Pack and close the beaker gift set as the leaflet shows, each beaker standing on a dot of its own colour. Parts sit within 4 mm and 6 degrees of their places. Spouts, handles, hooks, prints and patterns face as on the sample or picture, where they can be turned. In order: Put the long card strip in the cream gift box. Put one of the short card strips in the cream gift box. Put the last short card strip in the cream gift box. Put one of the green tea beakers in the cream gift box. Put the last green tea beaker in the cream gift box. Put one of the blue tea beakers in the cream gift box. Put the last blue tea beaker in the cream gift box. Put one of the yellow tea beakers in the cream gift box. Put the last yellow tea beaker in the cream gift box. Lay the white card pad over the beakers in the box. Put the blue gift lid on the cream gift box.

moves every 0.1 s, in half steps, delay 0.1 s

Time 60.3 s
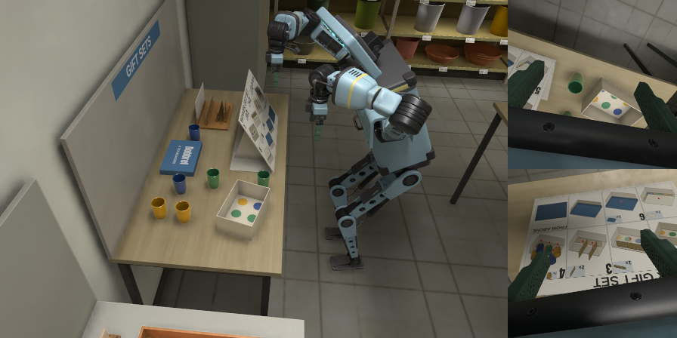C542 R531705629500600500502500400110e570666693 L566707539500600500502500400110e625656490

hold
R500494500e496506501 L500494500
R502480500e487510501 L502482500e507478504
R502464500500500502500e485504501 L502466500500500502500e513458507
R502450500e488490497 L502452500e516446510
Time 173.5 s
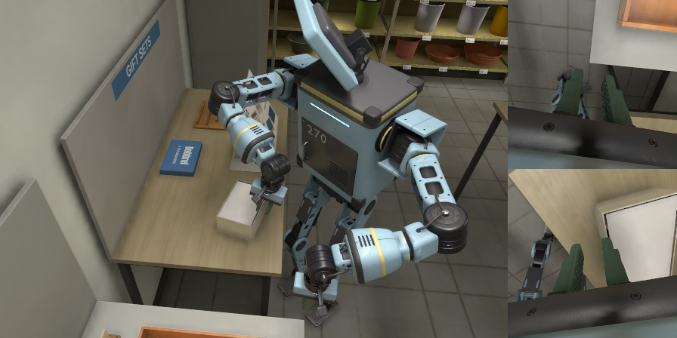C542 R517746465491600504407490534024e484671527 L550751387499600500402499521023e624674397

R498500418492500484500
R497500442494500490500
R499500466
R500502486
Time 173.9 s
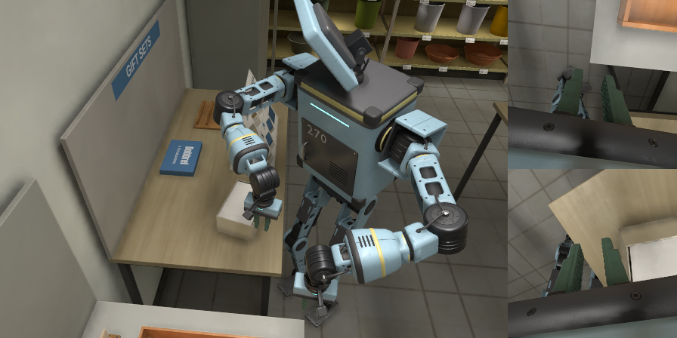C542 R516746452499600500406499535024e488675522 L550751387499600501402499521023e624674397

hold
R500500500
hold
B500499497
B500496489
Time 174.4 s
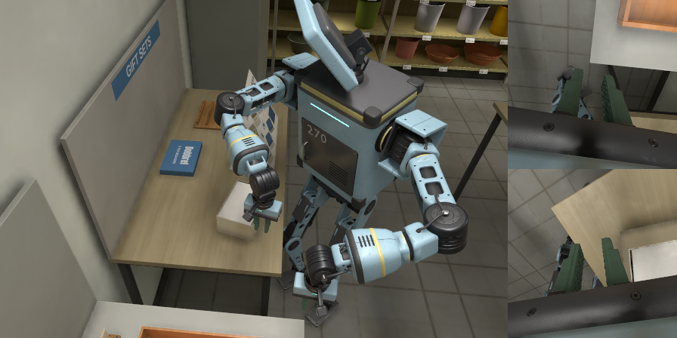C542 R516746452499600500406499535024e488675522 L550751387499600501402499521023e624674397

B500491477
B500486464
B499482452
B499478442
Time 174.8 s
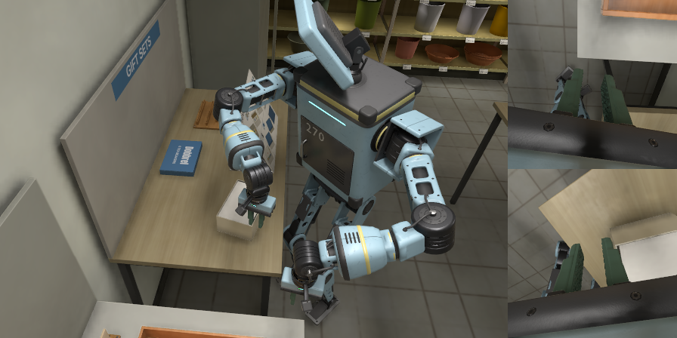C542 R507746461499600500409499542024e484675537 L536751394499600501404499529023e607674399

B499476435
B499474430
B498472425
B498471423
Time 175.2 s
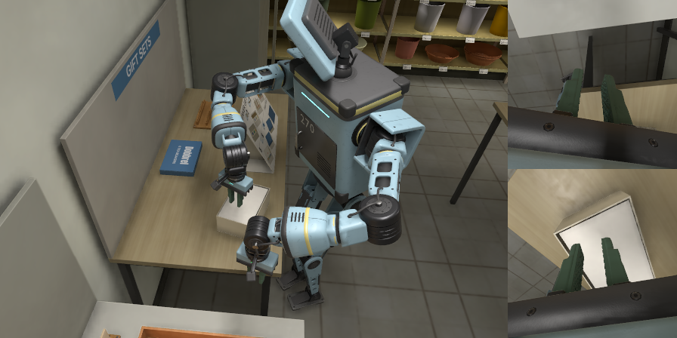C542 R489746488499600500420499559024e482675568 L504751416500600501412499547023e573674408

B498471422
B498472425
B498474429
B499476436
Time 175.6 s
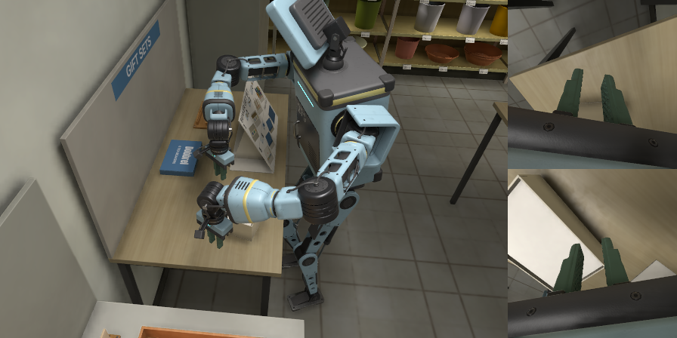C542 R475746523499600500435500576024e486675602 L473751450500600501425500566023e540674425

B499479443
B499483454
B500487465
B500491477
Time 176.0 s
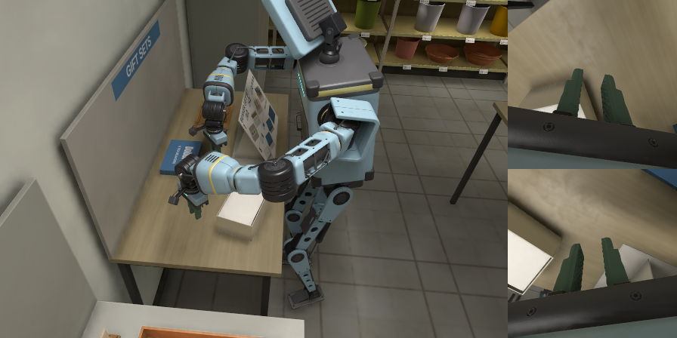C542 R471746549499600500448500585024e493676622 L457751477500600500436500577023e520674440

B500496489
hold
hold
hold
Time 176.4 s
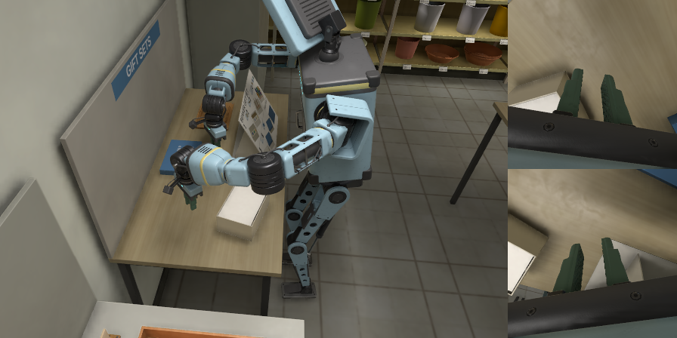C542 R470746554499600500451500587024e494675625 L455751482500600501438499579023e518674442

hold
hold
Re500492497
Re502474493
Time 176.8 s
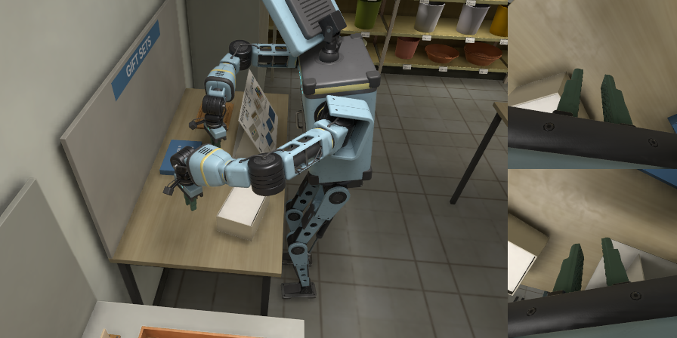C542 R470746554499600500451499587024e494675625 L455751482500600501438499579023e518674442

R502500499e504458486
Re506452482
Re508452481
R498500501e508458481
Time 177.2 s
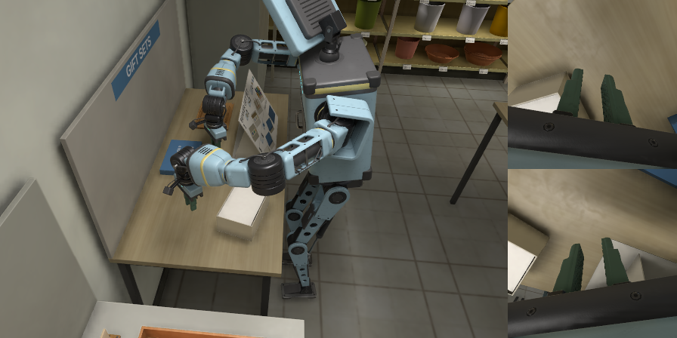C542 R471746553499600500451499587024e495665622 L455751482500600501438499579023e518674442

Re506474488
hold
hold
hold
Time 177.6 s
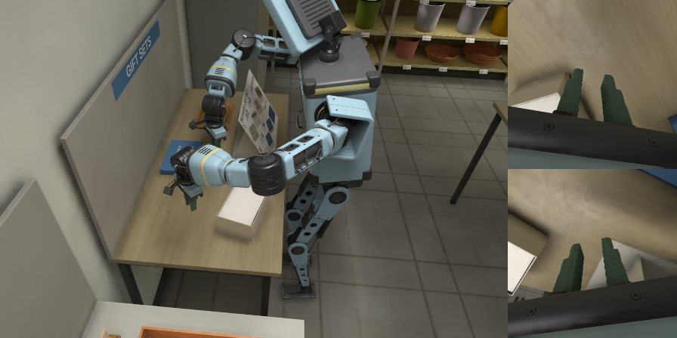C542 R470746553499600500451499587024e496662620 L455751482500600501438499579023e518674442

R488506520500506500476 L492502519500482500476
R472512545500512500500 L483506539500462500500
R455520575498518501500 L475510558502446499500
R441524593496522501500 L471510569502436499500
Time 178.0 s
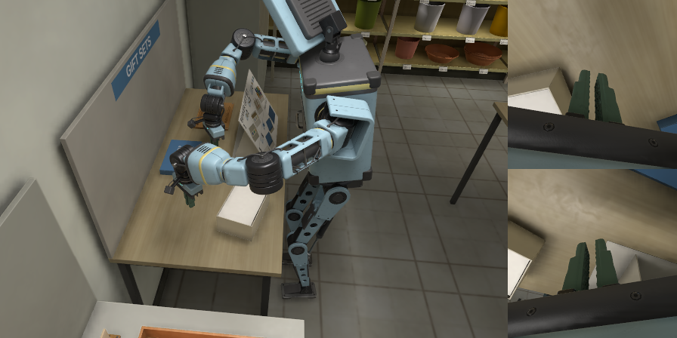C542 R467748560499600500456499590000e495663627 L453752487500600501425499566000e513675447

R435526604494526502500 L470510575503432497500e456502553
R433528608494528505500 L470512575503430497500e458502557
R432528611492528506500 L469510576506428498500e462508558
R428526612491528508500 L470510578507428497500e467512558
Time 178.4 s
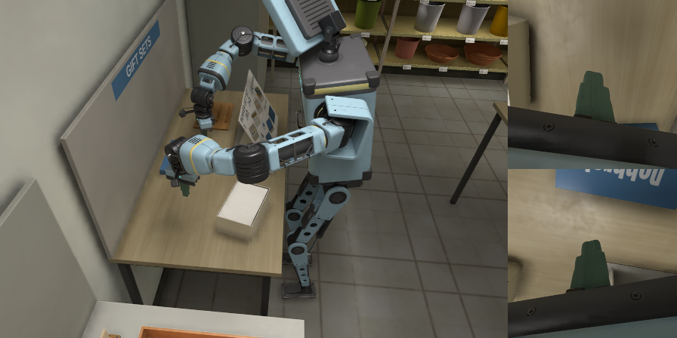C542 R453754582496600496474503597000e496667643 L446754503502600504402501521000e504676459

R430528610489528509500 L469512576509428495500e469514558
R431532609489528509500 L470518578509428495500e471518557
R434524599488526510500 L467512578510430497500e475516556
R440522589488522510500 L469512576512430496500e478518556
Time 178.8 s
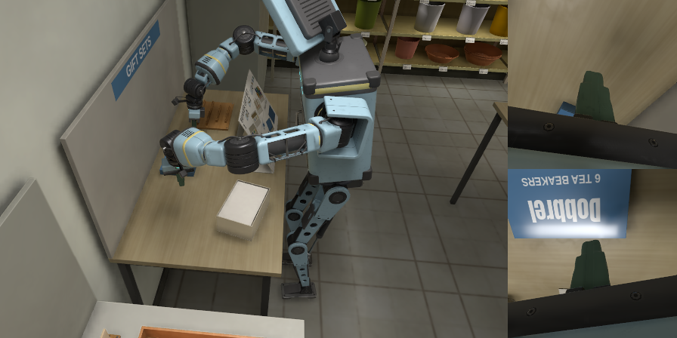C542 R438760606489599490494510599000e499674657 L440757520502599511405505468000e498680472

R454516568490518510500 L469512576513428494500e483520555
R468512546493512508500 L469514576516428495500e484520554
R483506524 L469514576516430495500
L468512575517432496500
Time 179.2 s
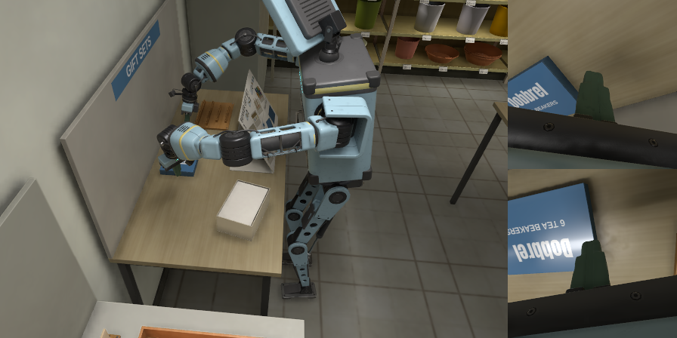C542 R429763619482597485505516599000e501678662 L433760536498598521435515426000e495684484

L469514573519434495500
L470512568519438495500
L474510554516450497500
R500500500500502500500 L481506541512464498500
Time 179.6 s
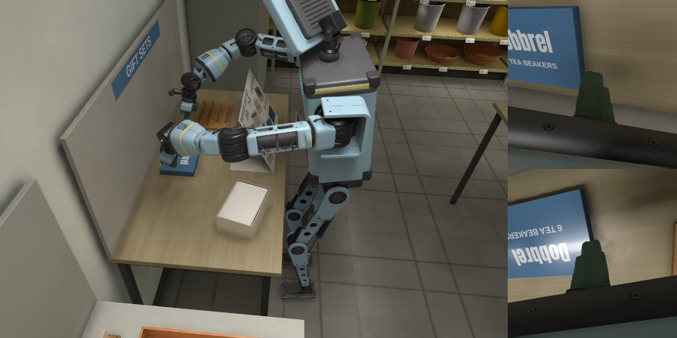C542 R429763620482597485504516599000e501678662 L427763551490595531476528407000e493689494

L491502520506480501500
hold
hold
hold
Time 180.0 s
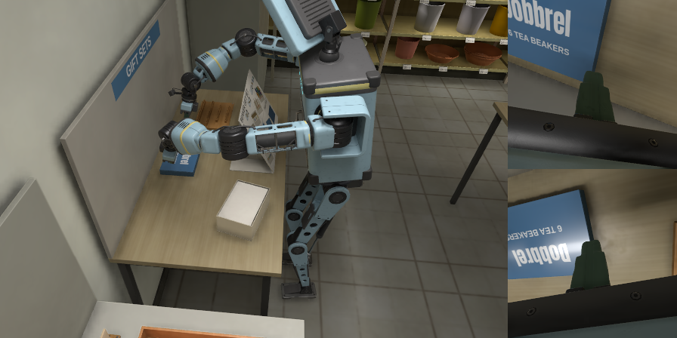C542 R429763620481597485505516599000e501678662 L425763555486593533488531406000e493689495

hold
hold
R500500497
R499498496 L500500500
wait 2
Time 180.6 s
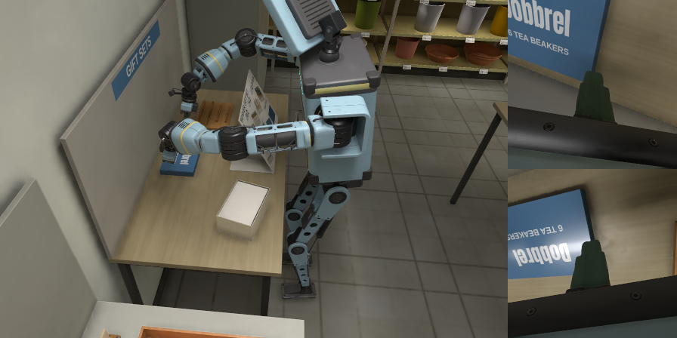C542 R429763619481597485505516599000e501678661 L425763555486593533488531406000e493689495

hold
R502520499 L501520502e499506508
R502540499 L504540502502500499500e501518514
R504560499 L505558503e504534517
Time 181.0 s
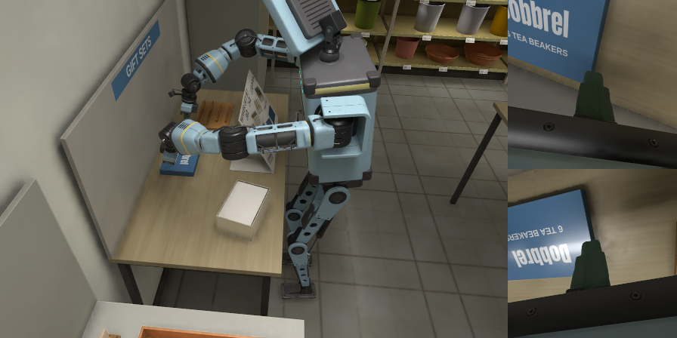C542 R429767619482597485505516599000e500680660 L425767556487593533488532406000e493691496

R502562499 L503562503e505540519
R504564499 L505564503
R502554499 L504554502
R500542497 L500540503
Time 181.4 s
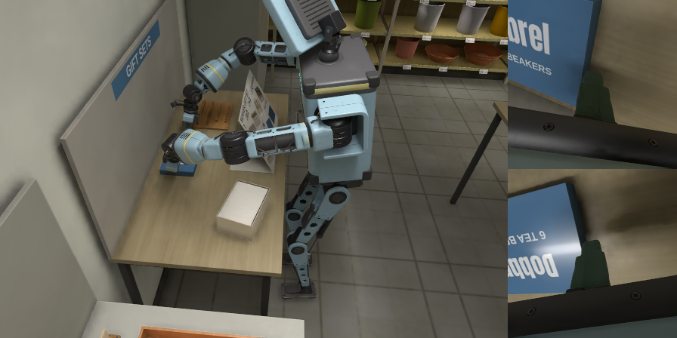C542 R430780619482597485505516599000e500688657 L426780556487593534488532406000e495700501

R500534497 L500534503
R499518493 L499520506
R498504488 L502506512
R498498488 L502498512
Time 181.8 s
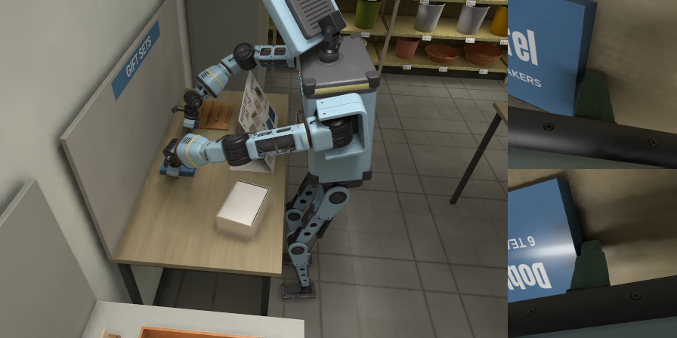C542 R430784617482597485505516599000e499692655 L426785557487593534488532406000e496703505

R500500490 L502500512
hold
R501502494499498498500
R501502494
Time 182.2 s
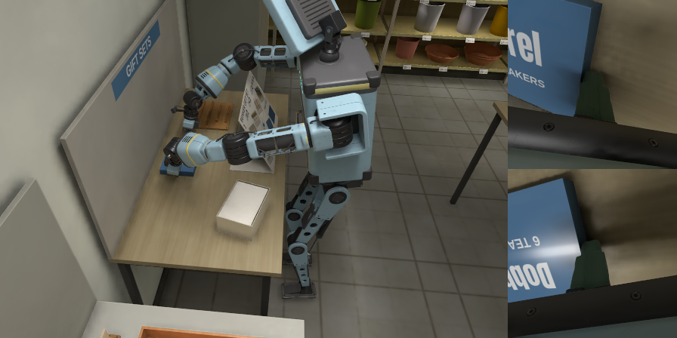C542 R430784617482597485505516599000e499692654 L426784558487593533488532406000e496703506

hold
R501498494 L502496506
R501478494 L502478506
R501454492 L501454504
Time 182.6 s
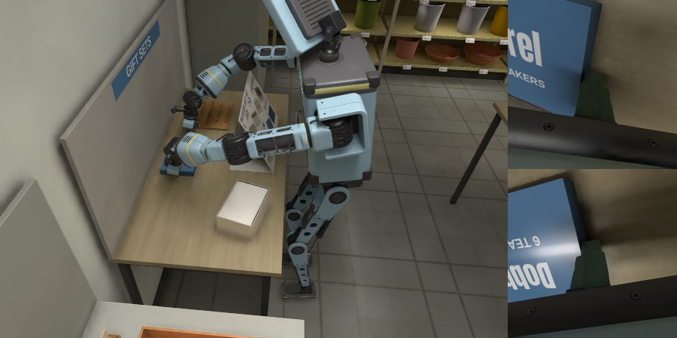C542 R430783617482597485505516599000e499691655 L426783558487593533488532406000e495702504

R504434479498500501500 L502436490
R509436460 L507434471502502499500e492448445
R516450431498502501500 L511450443502504499500e498454427
R521466408497504500500 L510466420502506499500e505468417
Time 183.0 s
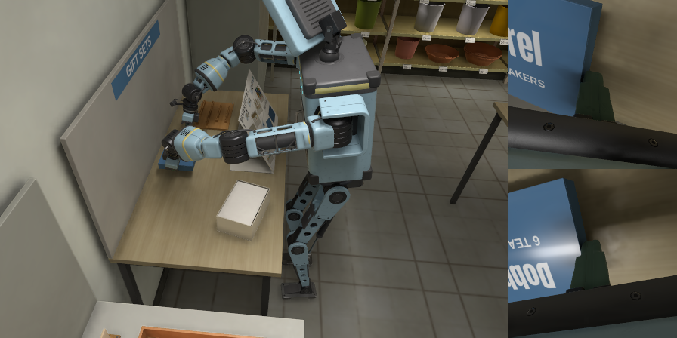C542 R431770610481597485506516599000e498681655 L427770552486593533487531406000e494692492

R527478396499506498500 L514480409502508499500e512480413
R527476396500506500500 L513476408502508499500e518480417
R527474396498506501500e488472438 L514474409502506499500e521482421
R528478398497506500500e490476436 L517478409502506499500e525486426
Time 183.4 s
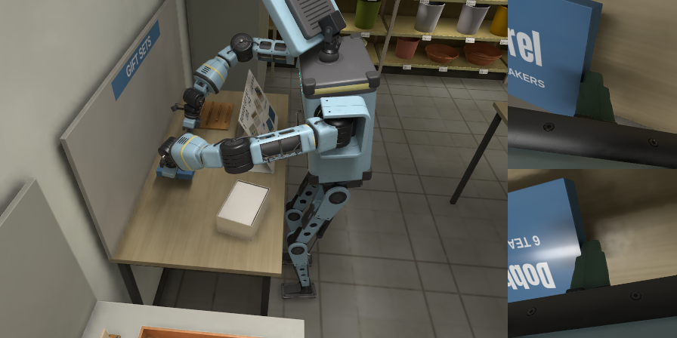C542 R436766589481597487511516598000e495676644 L429766531488594533483531407000e497688475

R531478398497504500500 L520478410502508499500e529486428
R537480399500504500500 L524480412502508499500e533486430
R545480402500506500500 L532480415500508500500
R553480406498506501500 L540482419500508500500
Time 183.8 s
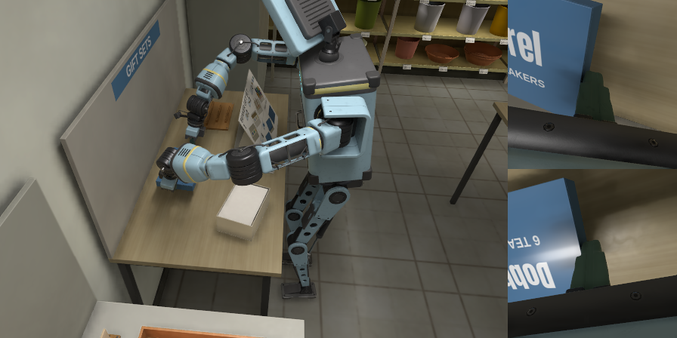C542 R444762569480597488515515598000e494672631 L434762512490594534478531408000e504685459

R562484412497506500500 L550484424502508499500
R570484415497506500500 L558486428502506499500
R580488423498506501500 L566488435502506499500e559484432
R586490431498506501500 L572490442502508499500e562484437
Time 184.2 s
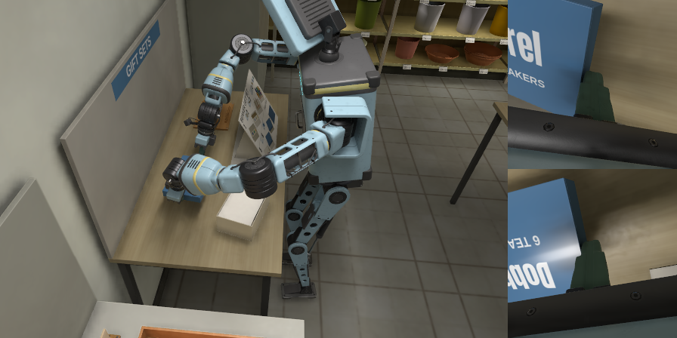C542 R458759552479597488520516597000e495666619 L445759495491594534474531409000e516682444

R590492440497506500500 L578492450502508499500e566490439
R596494446499506498500e510482461 L583496456502508499500e570494444
R599496454499506498500e508494468 L586498464502508499500e573494447
R600496458498506501500e509494467 L589496470502508499500
